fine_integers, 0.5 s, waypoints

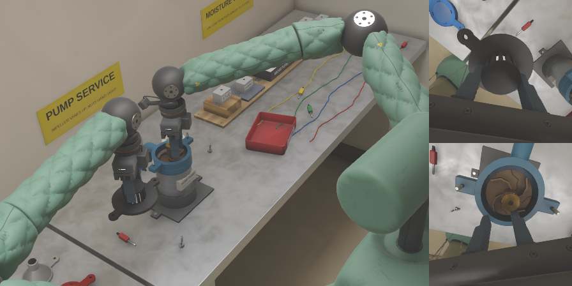R 807 -4 198, 0 1 -100, 69 -73 -1, 33. L 682 199 256, 0 0 -100, 73 -69 0, 55. Camera -331 654 1199, 66 -45 -60, -60 -79 -6
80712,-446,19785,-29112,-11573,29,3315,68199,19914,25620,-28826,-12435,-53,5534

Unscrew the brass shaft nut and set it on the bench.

83888,-203,19711,-29161,-11577,39,3315,68224,19998,25620,-28827,-12438,-55,4544
